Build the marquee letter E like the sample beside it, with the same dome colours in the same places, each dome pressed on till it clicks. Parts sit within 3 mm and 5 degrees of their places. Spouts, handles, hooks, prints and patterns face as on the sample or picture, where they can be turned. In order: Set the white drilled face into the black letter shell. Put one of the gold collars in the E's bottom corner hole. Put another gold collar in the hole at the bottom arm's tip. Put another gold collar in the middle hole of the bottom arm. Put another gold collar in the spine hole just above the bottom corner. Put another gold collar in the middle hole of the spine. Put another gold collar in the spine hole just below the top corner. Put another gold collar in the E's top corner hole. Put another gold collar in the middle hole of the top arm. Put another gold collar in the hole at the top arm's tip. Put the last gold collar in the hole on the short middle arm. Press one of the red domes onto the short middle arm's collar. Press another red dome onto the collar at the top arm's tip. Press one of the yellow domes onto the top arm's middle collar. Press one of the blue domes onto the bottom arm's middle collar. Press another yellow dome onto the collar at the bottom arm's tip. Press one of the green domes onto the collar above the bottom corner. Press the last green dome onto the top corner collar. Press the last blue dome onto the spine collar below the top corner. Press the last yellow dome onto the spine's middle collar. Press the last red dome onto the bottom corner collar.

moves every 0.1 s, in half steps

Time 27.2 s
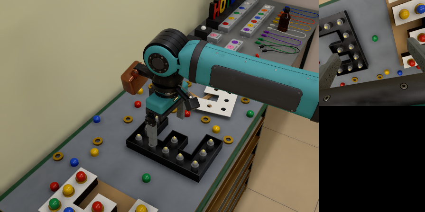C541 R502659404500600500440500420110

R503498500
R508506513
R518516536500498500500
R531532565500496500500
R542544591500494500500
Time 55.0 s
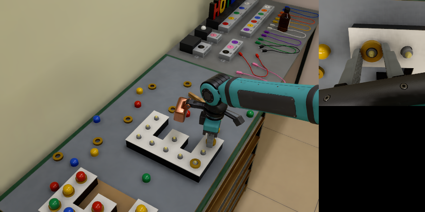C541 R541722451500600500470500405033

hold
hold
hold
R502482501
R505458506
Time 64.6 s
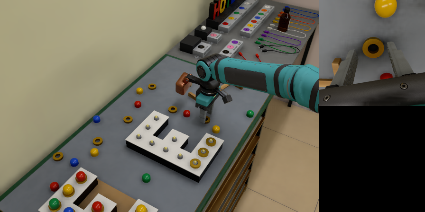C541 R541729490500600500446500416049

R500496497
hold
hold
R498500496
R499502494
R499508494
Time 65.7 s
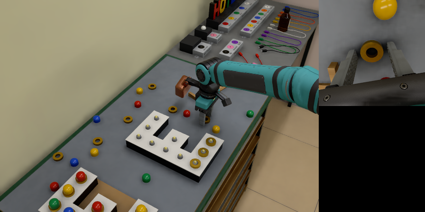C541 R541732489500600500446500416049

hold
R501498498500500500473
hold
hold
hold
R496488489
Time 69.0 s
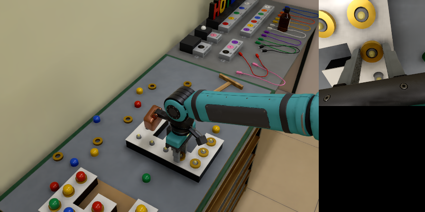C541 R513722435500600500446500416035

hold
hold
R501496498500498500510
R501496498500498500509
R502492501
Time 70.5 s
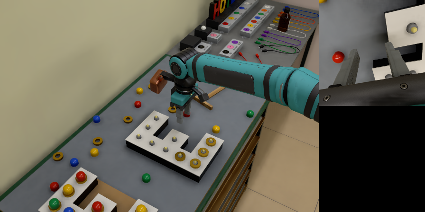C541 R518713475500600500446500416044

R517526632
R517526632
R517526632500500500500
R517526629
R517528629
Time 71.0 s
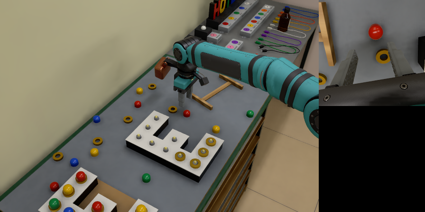C541 R521719505500600499446499416050

R517526629
R517526629
R518526630
R517526629
R516524623
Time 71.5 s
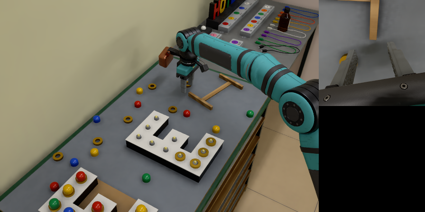C541 R525726535500600499446499416050

R512520601
R510514574
R506506539
hold
hold
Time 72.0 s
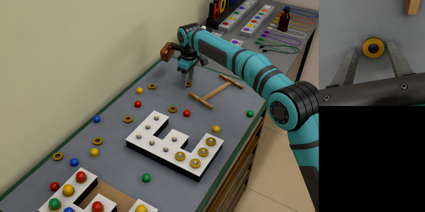C541 R526729548500600500446500416050

hold
hold
R498498496
R499502494
R499506494
R501512496
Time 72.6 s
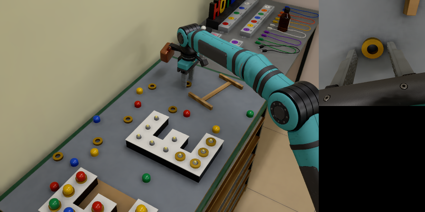C541 R526730547500600500446500416050

R500512497
R500510497
hold
hold
hold
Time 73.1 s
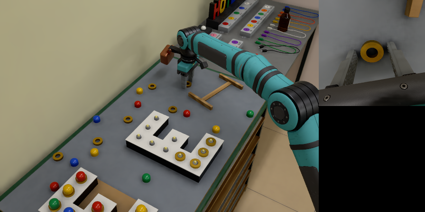C541 R526732547500600500446500416050

R501496498500502500472
hold
hold
R500498497
R497488488502498501500
R494472471502494501500
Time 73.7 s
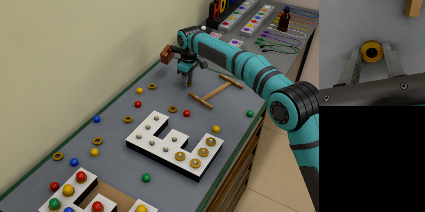C541 R526732547500600500446500416035

R487456443500488500500
R481452414500482500500
R473460391500476500500
R472466380500474500500
R471472377500474500500
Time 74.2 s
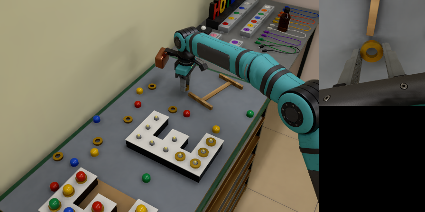C541 R522724529500600501458500409035

R470476379500474500500
R471480377500474500500
R470480376500474500500
R470480376498474499500
R471478377498474499500
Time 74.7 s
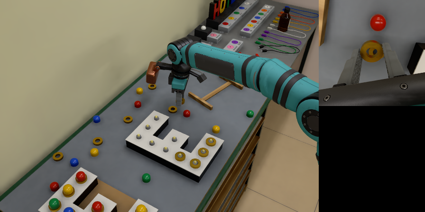C541 R515719501500600501478501403035

R470478379499474502500
R471480377499476502500
R471480377499476502500
R470482376498474499500
R470482376500474500500
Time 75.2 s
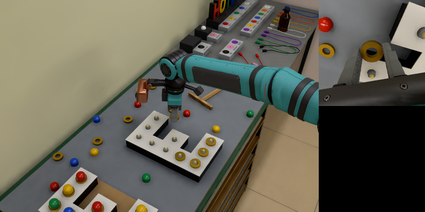C541 R509716474500600501497501400035

R471484377500474500500
R472488380500474500500
R472496383497474500500
R476508398497478500500
R483518425499486502500
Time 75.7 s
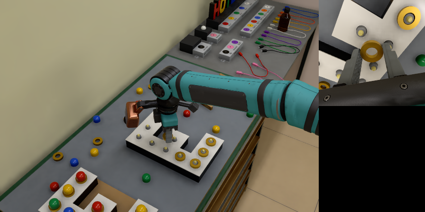C541 R502714448500600501518500402035

R490520456500492500500
hold
hold
hold
hold
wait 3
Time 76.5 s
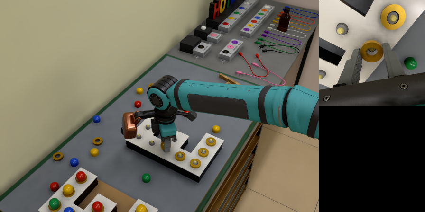C541 R501717442500600500521500402035

hold
R503506500
R503514500
R503520500
R501518498
R501514498
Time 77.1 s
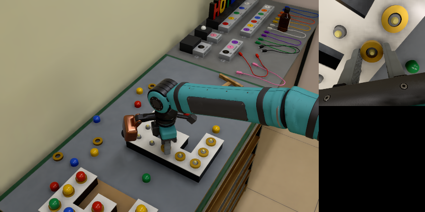C541 R501721442500600500521500402035

R500510500
hold
hold
hold
R501498498499500502510
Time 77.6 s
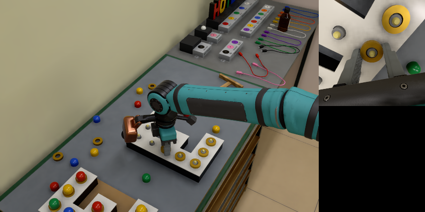C541 R501722443500600500521500402036

R501498498499500502508
hold
hold
R501484498
R500458500
R480438500500494500500
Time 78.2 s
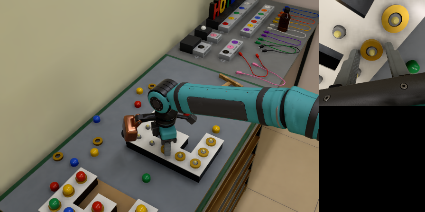C541 R501720443500600500521500402043

R447430501500486500500
R411446499500478500500
R390470501500474500500
R380490501500472500500
R377502501500470500500
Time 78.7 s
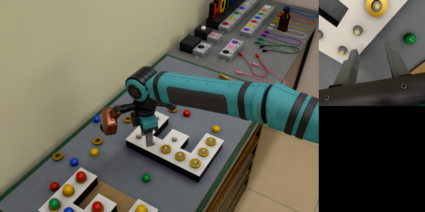C541 R483710443500600500536500407043

R377506501500470500500
R378506500502470501500
R378506500502470501518
R378506500500470500500
R377508501500470500500
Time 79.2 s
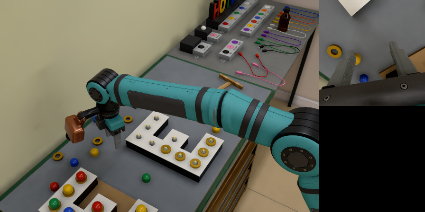C541 R455711443500600500557500418061

R377508501499470502500
R377506501499470502500
R379506503499472502500
R379512503502472501500
R380518501502472501500
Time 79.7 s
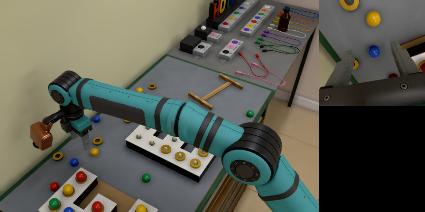C541 R427713443500600500574500433061

R390534501502472501500
R406556500500476500500
R434568501500484500500
R466564502
R489542502
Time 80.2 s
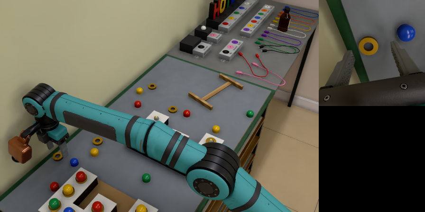C541 R407726443501600500584500446061

R502520501
hold
hold
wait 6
R504498498499498502500
R505502496
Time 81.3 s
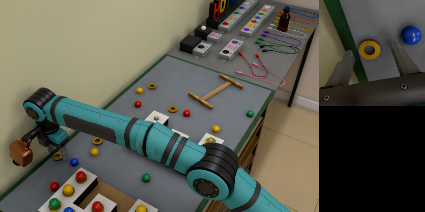C541 R407729443500600500584500446061

R505508496
R504512498
R503512500
R502508501
R502504501
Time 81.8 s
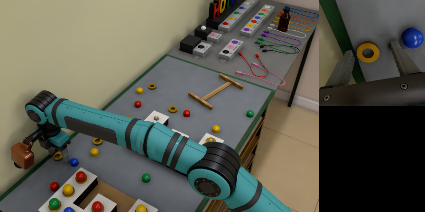C541 R407731443500600500584500446061

hold
R503498500500500500461
hold
hold
hold
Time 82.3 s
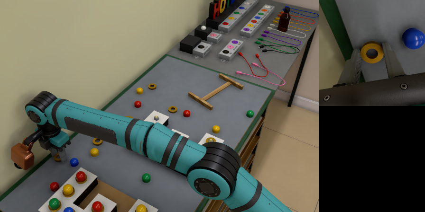C541 R407732443500600500584500446035

R506482499
R512458501500502500500
R530430503500506500500
R561416505500510500500
R590422506500516500500
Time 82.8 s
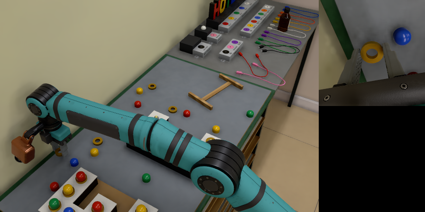C541 R412723443500600500583500444035

R612440510500520500500
R622460510500522500500
R626476511500522500500
R629486510500522500500
R631494512500524500500
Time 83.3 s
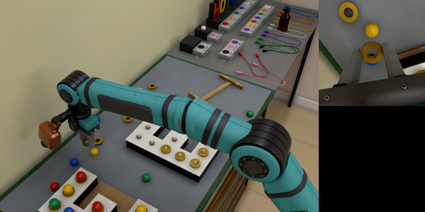C541 R438714446500600500572500431035

R631496512500524500500
R631496512500524500500
R629498510500522500500
R630500509500524500500
R627502509500522500500
